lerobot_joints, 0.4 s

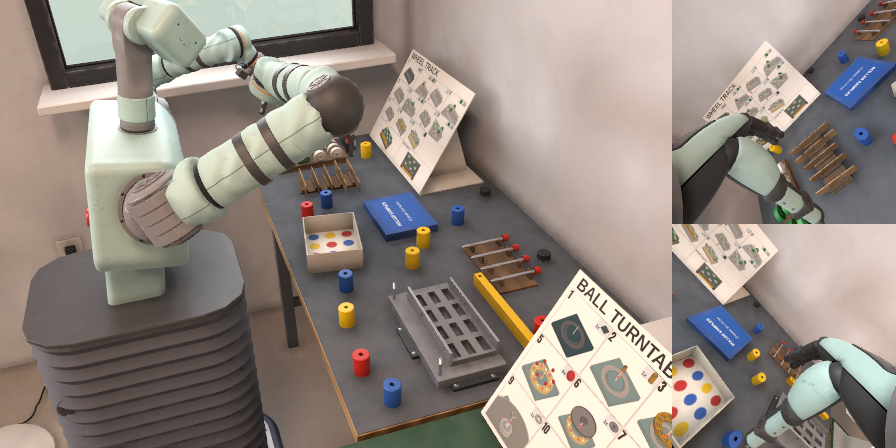R joints 122 40 -79 120 -135 108 -107, 405 25 1071, 0 0 -100, 100 0 0, 81, tips 13 -10 103, 18 89 104, 3 90 105. L joints -14 85 43 128 107 -91 60, 390 404 1036, 0 0 -100, -100 0 0, 81, tips 13 10 103, 18 -89 104, 3 -89 105. Torso joints 215. Base. Camera 111 -1150 1648, 21 82 -53, 96 -29 -6
{"right_j1.pos": 122.4, "right_j2.pos": 40.0, "right_j3.pos": -79.4, "right_j4.pos": 119.7, "right_j5.pos": -135.3, "right_j6.pos": 108.0, "right_j7.pos": -107.4, "right_grip.pos": 100, "right_thumb_x.pos": 12.6, "right_thumb_y.pos": -10.3, "right_thumb_z.pos": 103.3, "right_index_x.pos": 17.8, "right_index_y.pos": 89.0, "right_index_z.pos": 104.3, "right_middle_x.pos": 3.4, "right_middle_y.pos": 89.6, "right_middle_z.pos": 105.3, "left_j1.pos": -14.1, "left_j2.pos": 85.4, "left_j3.pos": 42.9, "left_j4.pos": 128.5, "left_j5.pos": 107.4, "left_j6.pos": -91.3, "left_j7.pos": 60.2, "left_grip.pos": 100, "left_thumb_x.pos": 12.7, "left_thumb_y.pos": 10.3, "left_thumb_z.pos": 103.3, "left_index_x.pos": 17.8, "left_index_y.pos": -89.0, "left_index_z.pos": 104.3, "left_middle_x.pos": 3.4, "left_middle_y.pos": -89.5, "left_middle_z.pos": 105.3, "t1.pos": 215.1, "forward.pos": 0.0, "left.pos": 0.0, "turn_left.pos": 0.0}

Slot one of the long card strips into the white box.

{"right_j1.pos": 122.3, "right_j2.pos": 40.1, "right_j3.pos": -79.4, "right_j4.pos": 119.8, "right_j5.pos": -135.4, "right_j6.pos": 108.0, "right_j7.pos": -107.4, "right_grip.pos": 100, "right_thumb_x.pos": 12.6, "right_thumb_y.pos": -10.3, "right_thumb_z.pos": 103.3, "right_index_x.pos": 17.8, "right_index_y.pos": 89.0, "right_index_z.pos": 104.3, "right_middle_x.pos": 3.4, "right_middle_y.pos": 89.6, "right_middle_z.pos": 105.3, "left_j1.pos": -13.2, "left_j2.pos": 86.0, "left_j3.pos": 40.2, "left_j4.pos": 127.7, "left_j5.pos": 105.7, "left_j6.pos": -89.3, "left_j7.pos": 59.5, "left_grip.pos": 100, "left_thumb_x.pos": 12.7, "left_thumb_y.pos": 7.3, "left_thumb_z.pos": 104.3, "left_index_x.pos": 17.8, "left_index_y.pos": -86.0, "left_index_z.pos": 105.3, "left_middle_x.pos": 3.4, "left_middle_y.pos": -85.5, "left_middle_z.pos": 105.3, "t1.pos": 215.1, "forward.pos": 0.0, "left.pos": 0.1, "turn_left.pos": 0.0}
